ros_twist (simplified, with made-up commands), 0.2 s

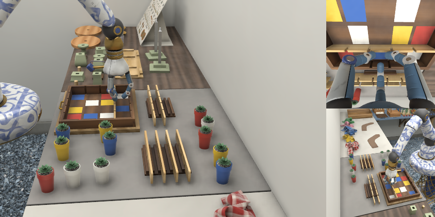R 485 183 63, 4 0 -100, 50 86 2, 25, tips 0 -22 146, 17 10 146, -17 10 146. Base. Camera 473 -1111 639, 12 89 -44, 99 -13 2

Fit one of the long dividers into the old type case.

twist: {linear: {x: 0.140, y: 0.004, z: 0.076}, angular: {x: -0.01, y: 0.06, z: 0.01}}
gripper: {position: 0.035}
thumb: {thumb_x: 0.000, thumb_y: -0.006, thumb_z: 0.002}
index: {index_x: 0.002, index_y: 0.005, index_z: 0.001}
middle: {middle_x: 0.000, middle_y: 0.000, middle_z: 0.000}
cmd_vel: {linear: {x: 0.001, y: 0.002}, angular: {z: 0.00}}
